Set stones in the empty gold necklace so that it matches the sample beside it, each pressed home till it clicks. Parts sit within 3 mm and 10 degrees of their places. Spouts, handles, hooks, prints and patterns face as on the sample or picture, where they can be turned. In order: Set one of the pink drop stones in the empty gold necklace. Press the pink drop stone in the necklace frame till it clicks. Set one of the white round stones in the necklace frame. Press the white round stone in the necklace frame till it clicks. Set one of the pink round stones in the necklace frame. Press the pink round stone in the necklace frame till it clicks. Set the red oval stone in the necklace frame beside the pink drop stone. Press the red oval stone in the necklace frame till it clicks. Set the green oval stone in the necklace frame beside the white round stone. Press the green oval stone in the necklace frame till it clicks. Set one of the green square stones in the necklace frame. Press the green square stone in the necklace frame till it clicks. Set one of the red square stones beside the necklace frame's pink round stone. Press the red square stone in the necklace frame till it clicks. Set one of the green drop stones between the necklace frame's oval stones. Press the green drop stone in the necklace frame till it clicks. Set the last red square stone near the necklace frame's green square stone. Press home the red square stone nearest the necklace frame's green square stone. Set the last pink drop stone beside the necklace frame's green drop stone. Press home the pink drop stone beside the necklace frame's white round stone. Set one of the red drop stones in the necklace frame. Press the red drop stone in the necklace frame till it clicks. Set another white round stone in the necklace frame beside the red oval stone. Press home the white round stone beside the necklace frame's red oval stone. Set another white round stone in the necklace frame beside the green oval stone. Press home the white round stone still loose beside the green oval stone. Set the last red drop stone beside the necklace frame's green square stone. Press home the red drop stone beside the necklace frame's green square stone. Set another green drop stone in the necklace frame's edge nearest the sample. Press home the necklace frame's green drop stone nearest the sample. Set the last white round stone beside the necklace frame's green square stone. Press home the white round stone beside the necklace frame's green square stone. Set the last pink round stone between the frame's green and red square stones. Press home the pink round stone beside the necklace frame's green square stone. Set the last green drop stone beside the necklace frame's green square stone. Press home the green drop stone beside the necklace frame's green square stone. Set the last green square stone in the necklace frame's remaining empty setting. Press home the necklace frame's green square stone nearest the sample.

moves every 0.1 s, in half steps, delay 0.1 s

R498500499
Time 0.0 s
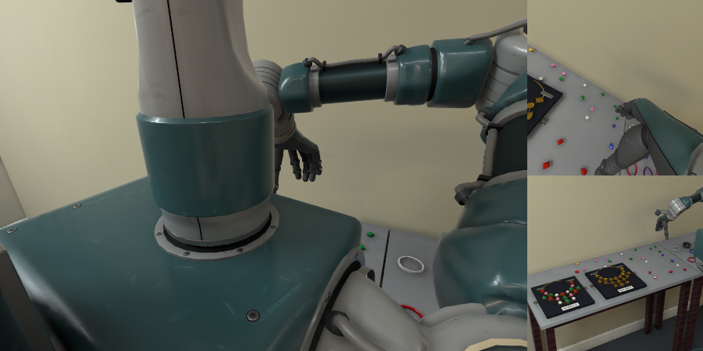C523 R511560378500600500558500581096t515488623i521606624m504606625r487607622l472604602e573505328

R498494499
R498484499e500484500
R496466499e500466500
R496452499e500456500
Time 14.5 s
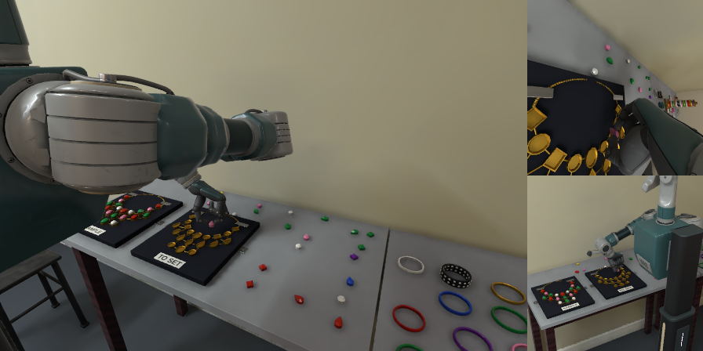C523 R458611417499590456596513525005t518532607i518559608m506545563r490542556l478542551e500537390

R477504438497562501500e506476502
R479510445497554501500e512498493
R485514458499542502500
R489514473499528502500t499503497i501494497r499501499
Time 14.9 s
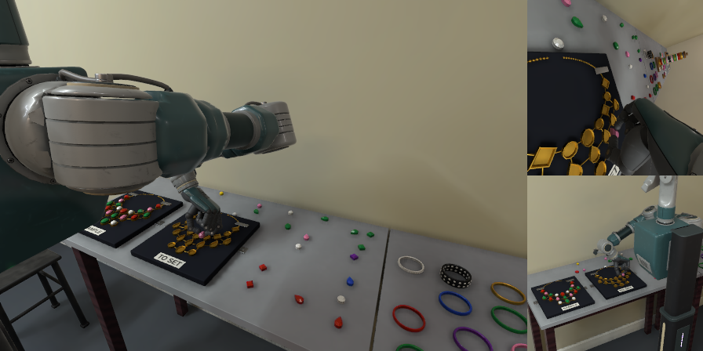C523 R454613405482590460598513485005t518532607i518559608m506545563r490542556l478542551e501533390

R493508486500514500500t499501498i501496498r499501500
Ri501497498m500499501r500500501l501499501
Rm500499502r500499502l501499502
Rt499501499m500499503r500499502
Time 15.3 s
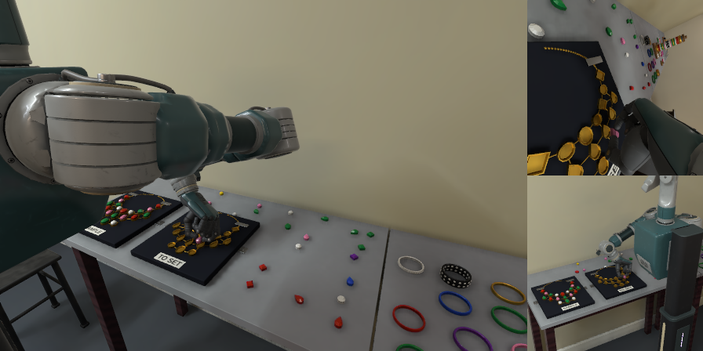C523 R453614402478590462596513476005t517532606i519559608m506545564r490543557l478541551e503535389

Rr500499502l500499502
hold
R497500501
hold
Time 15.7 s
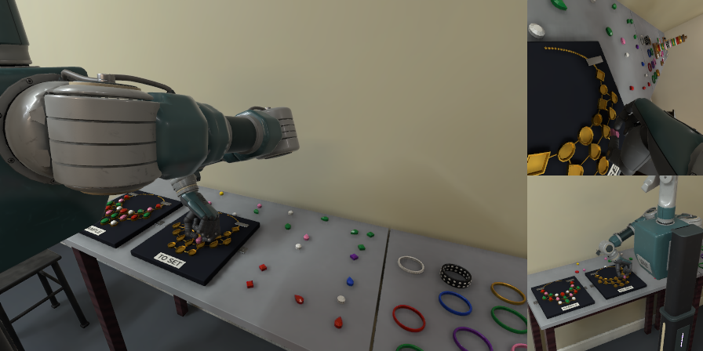C523 R453614403478590462596513476004t517532606i519559608m506544566r490542559l478540554e503535389

R497500501
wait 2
R498506503
R500512507
R498514506
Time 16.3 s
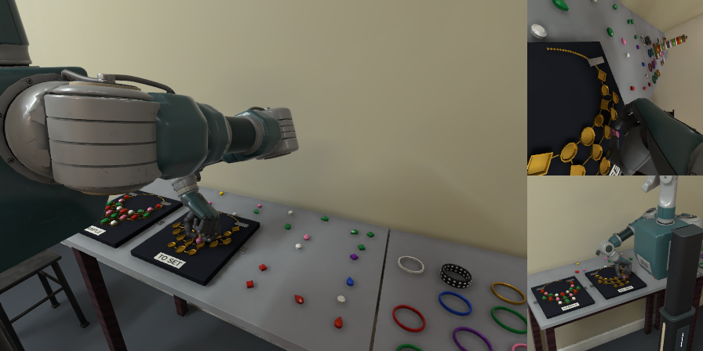C523 R453615403478590462596513476004t517532606i519559608m506544566r490541559l478540554e503535389

R499512502
hold
R498502499
hold
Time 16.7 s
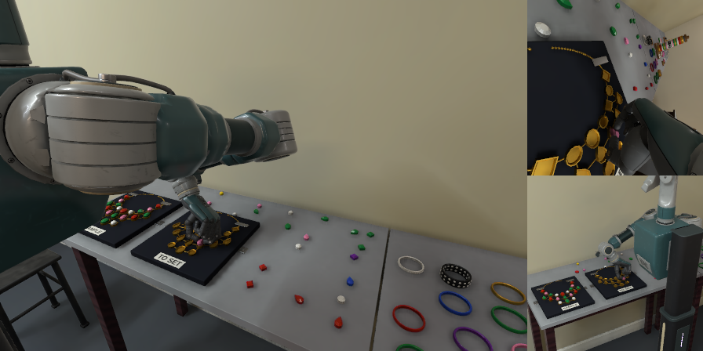C523 R453617404478590462596513476004t517532606i519559608m506544566r490541559l478540554e502537389

hold
R498500499498500499500i500498499
R498502499t501500500i500499500
Rt500499500i500501500
Rt500498500i500502500
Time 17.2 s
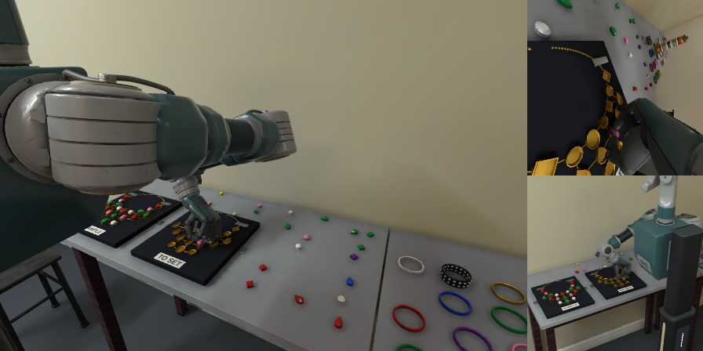C523 R453617404478589461596513476004t517532606i519559608m506544566r490541559l478540554e502537389

Rt500497500i500503500
R497498501t500497500i500504500
R496492499502500497500t500495500i499508500m500500503r500500502l500500502
R497484498504500491500t500497500m500499505
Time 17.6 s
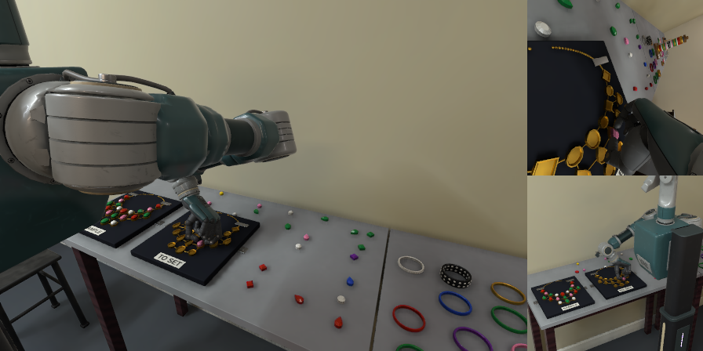C523 R453617404478590461596513476010t517529606i519562607m506544566r490541559l478540554e501537389

R503484495507500483500m500500506
R510486492508500474500r500500502l500500502
R518492491509500472500m500500503
R521498490508500474500r500500502
